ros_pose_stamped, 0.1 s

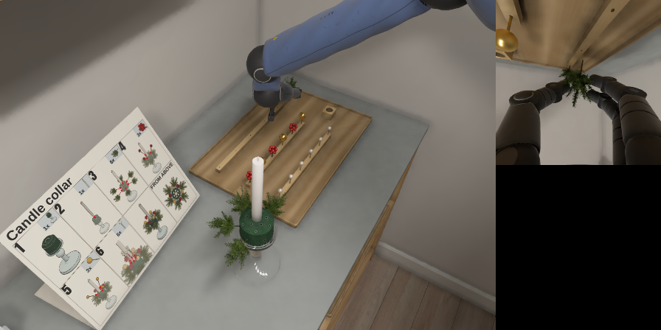R 857 -796 98, 27 -79 -56, 95 31 1, 32, tips 0 -27 176, 15 28 178, -15 27 178. Base. Camera 370 175 898, 36 -58 -73, -85 -53 0
pose: {position: {x: 0.8575, y: -0.7962, z: 0.0977}, orientation: {x: 0.520, y: 0.713, z: -0.271, w: 0.384}}
gripper: {position: 0.0317}
thumb: {thumb_x: 0.0000, thumb_y: -0.0269, thumb_z: 0.1763}
index: {index_x: 0.0152, index_y: 0.0277, index_z: 0.1784}
middle: {middle_x: -0.0152, middle_y: 0.0270, middle_z: 0.1780}
base: {forward: 0.0000, left: 0.0000, turn_left: 0.000}

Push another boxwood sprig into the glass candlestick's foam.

pose: {position: {x: 0.8579, y: -0.7960, z: 0.1051}, orientation: {x: 0.520, y: 0.713, z: -0.272, w: 0.384}}
gripper: {position: 0.0168}
thumb: {thumb_x: 0.0000, thumb_y: -0.0229, thumb_z: 0.1753}
index: {index_x: 0.0152, index_y: 0.0230, index_z: 0.1773}
middle: {middle_x: -0.0152, middle_y: 0.0240, middle_z: 0.1770}
